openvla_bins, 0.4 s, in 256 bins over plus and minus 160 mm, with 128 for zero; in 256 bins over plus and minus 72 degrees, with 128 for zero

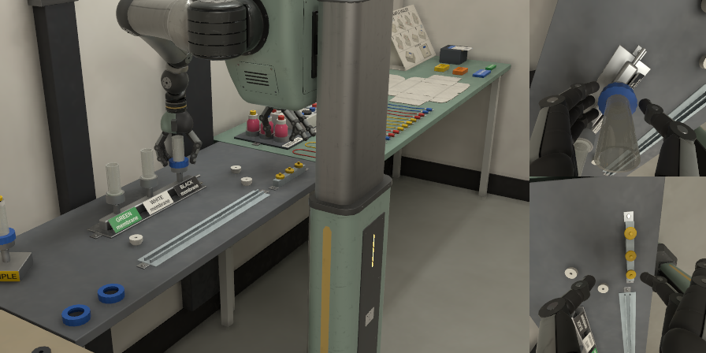R 47 -129 2094, 2 93 36, 84 18 -52, 66, tips 0 -43 145, 23 103 129, 0 41 146, -23 102 129. L -250 -52 1998, 0 92 38, 100 2 -4, 65, tips 0 41 145, 23 -35 146, 0 -42 147, -23 -36 146. Base. Camera 806, -1 -93 -38

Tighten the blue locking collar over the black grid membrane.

128 128 128 128 128 128 133 128 128 128 128 128 128 128 128 128 128 128 128 128 129 128 128 63 101 134 128 126 128 128 128 128 128 129 127 128 128 128 128 128 128
